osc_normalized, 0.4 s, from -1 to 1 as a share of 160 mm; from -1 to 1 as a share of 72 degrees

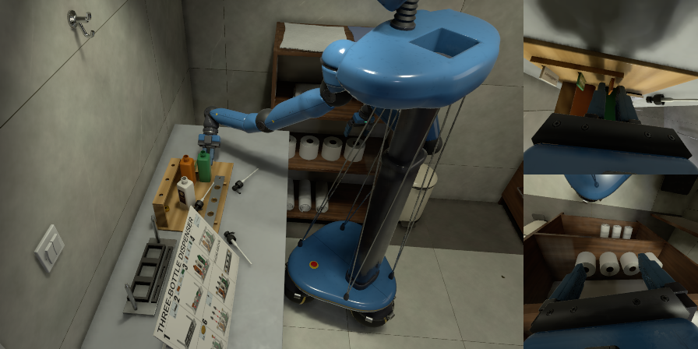R 251 -230 864, 24 -2 -97, 45 89 9, 94. L 528 466 861, -52 53 -67, -71 -70 0, 21. Base. Camera -602 1147 1979, 55 -49 -67, -65 -76 2

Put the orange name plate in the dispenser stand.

[0.000, 0.000, 0.000, 0.000, 0.000, 0.000, -1.00, -0.010, 0.005, -0.006, 0.000, 0.000, 0.000, 1.00, 0.000, 0.000, 0.000]
